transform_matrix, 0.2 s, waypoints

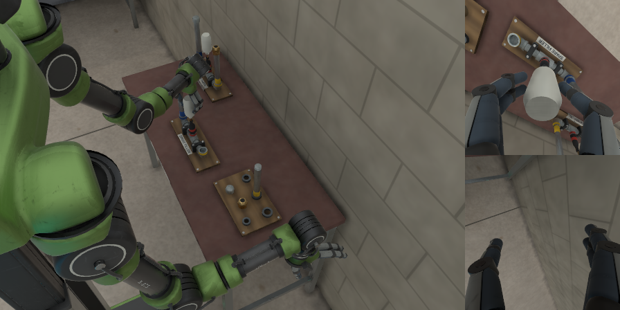R 582 -236 1008, 55 -11 -83, 82 -13 56, 126, tips 0 -75 146, 12 74 147, -12 74 147. L 497 576 966, 2 -3 -100, -51 86 -4, 48, tips 0 33 145, 12 -32 146, -12 -32 146. Base. Camera 154 -594 2129, 26 58 -78, 90 -43 -1
right matrix: 0.164 0.820 0.548 0.582 0.986 -0.126 -0.106 -0.236 -0.018 0.558 -0.829 1.008; gripper: 0.126; thumb: 0.000 -0.075 0.146; index: 0.012 0.074 0.147; middle: -0.012 0.074 0.147
left matrix: -0.863 -0.505 0.020 0.497 -0.506 0.862 -0.032 0.576 -0.001 -0.038 -0.999 0.966; gripper: 0.048; thumb: 0.000 0.033 0.145; index: 0.012 -0.032 0.146; middle: -0.012 -0.032 0.146
base: 0.000 0.000 0.000

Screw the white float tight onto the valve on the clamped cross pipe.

right matrix: 0.158 0.821 0.549 0.581 0.987 -0.122 -0.102 -0.235 -0.016 0.558 -0.830 1.008
left matrix: -0.360 -0.933 0.026 0.497 -0.933 0.360 -0.013 0.577 0.003 -0.029 -1.000 0.968; gripper: 0.049; middle: -0.012 -0.031 0.146
